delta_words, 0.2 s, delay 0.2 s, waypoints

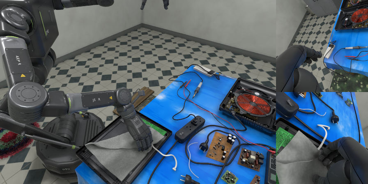R 16 641 454, 2 100 -2, 71 -3 -71, 29, tips 15 25 124, 21 71 125, 4 68 125, -12 67 122, -28 70 109. L 78 220 923, -1 100 0, -99 -1 -10, 96, tips 15 12 123, 21 -106 124, 4 -106 125, -13 -107 122, -28 -104 102. Camera 667, 0 63 78, 100 0 0

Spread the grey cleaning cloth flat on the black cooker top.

R left 1 up 8 tipaway 0 close 8t500509498i500499500m500498499r500499500l501497500 L right 0 tipaway 0
